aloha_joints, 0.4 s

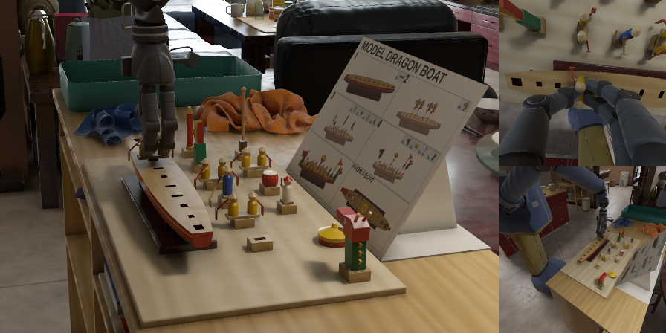R joints 120 22 -128 106 -60 19 -82, 749 -93 108, 0 -3 -100, -30 -95 2, 2, tips 0 -13 176, 15 12 178, -15 11 177. Torso joints 628. Camera 41 -1227 525, 60 73 -32, 78 -62 2
[2.098, 0.377, -2.226, 1.852, -1.045, 0.337, -1.432, 0.01, 0.000, -0.013, 0.176, 0.015, 0.012, 0.178, -0.015, 0.011, 0.177, 0.628]

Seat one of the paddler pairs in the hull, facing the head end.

[2.088, 0.376, -2.229, 1.851, -1.042, 0.326, -1.431, 0.00, 0.000, -0.001, 0.170, 0.015, 0.002, 0.173, -0.015, 0.002, 0.173, 0.628]
